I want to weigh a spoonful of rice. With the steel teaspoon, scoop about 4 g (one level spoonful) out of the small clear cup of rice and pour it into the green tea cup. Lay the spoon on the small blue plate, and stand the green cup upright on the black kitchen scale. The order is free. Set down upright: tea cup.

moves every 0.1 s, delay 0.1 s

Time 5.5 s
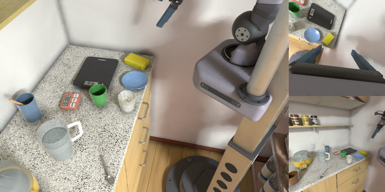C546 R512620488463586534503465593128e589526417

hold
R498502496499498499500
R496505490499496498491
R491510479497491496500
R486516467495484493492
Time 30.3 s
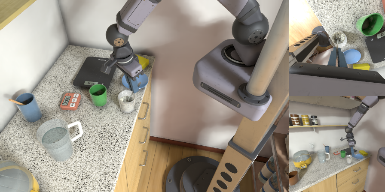C546 R488670426511599509434500575007e532543422

R506498504489500511500
R505500502488500511500
R504501501489500512500
R503502501489500512500
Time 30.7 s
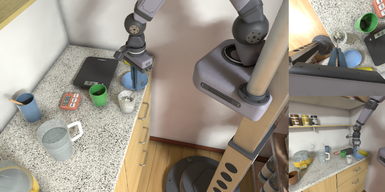C546 R490670427495600494434501575007e539537429

R502502502490500511500
R501501502492500509500
R501500501493499509500
R501499500492499509500
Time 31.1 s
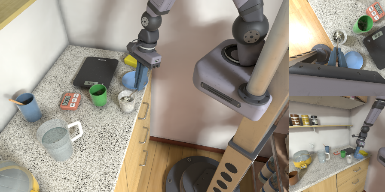C546 R491671428479596480434501575007e543536434

R501498500491500510500
R501497501491500511500
R499497502492500510500
R498497502493500509500
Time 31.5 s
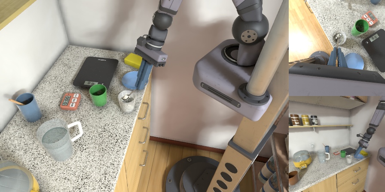C546 R492670429467589470434501575007e544536440

R498498501
R499499500499500502500
hold
hold
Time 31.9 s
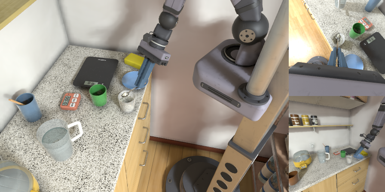C546 R492669429461586466434501576007e543537442

hold
hold
hold
R497498501500498500500
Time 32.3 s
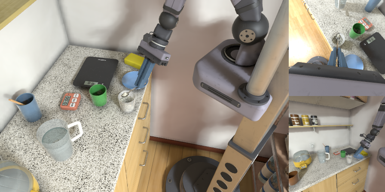C546 R492669429461586466434501575007e544537442

R492496502500495500500
R485494505500491500500
R477492509500488501500
R470492513501485500500
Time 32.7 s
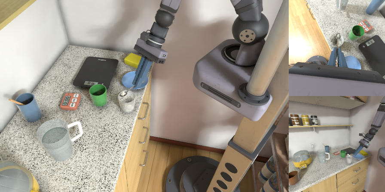C546 R487667430465585462427501569007e542538444

R467495516502482499500
R464498518503481499500
R462500518503481499500
R461500516503481499500
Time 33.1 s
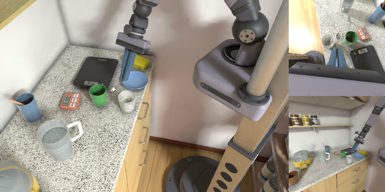C546 R470665438479587456410500544007e532547448

R462500514504481499500
R469499511508485498500
R477498508512489497500
R485496503517493496500
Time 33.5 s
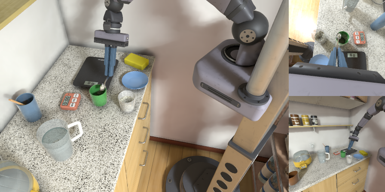C546 R457666442491591460403501524007e522559447

R492495499522496495500
R495494496525499495500
R497494494525500495500
R497493492526500496500
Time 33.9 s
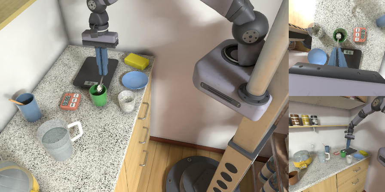C546 R454664442500600490402502519007e520557435

R496492491526500496500
R496491490526500495500
R496491490526500495500
R495492489527500495500
